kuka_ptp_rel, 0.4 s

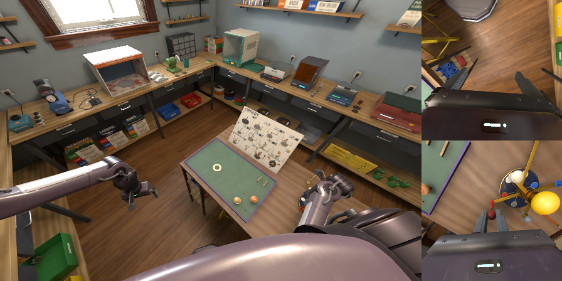R joints -5 -4 58 101 23 -96 113, 225 -537 149, 0 0 -100, -25 -97 0, 19. L joints 76 42 -113 87 -57 -9 134, 458 234 139, 0 0 -100, 0 100 0, 110. Torso joints 925. Base. Camera 131 -21 854, 64 -17 -75, -26 -97 0

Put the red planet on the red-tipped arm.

R: PTP_REL {A1 0.60, A2 -0.33, A3 0.54, A4 -1.53, A5 -0.05, A6 1.61, A7 -0.56}
R: GRIP(0.0)
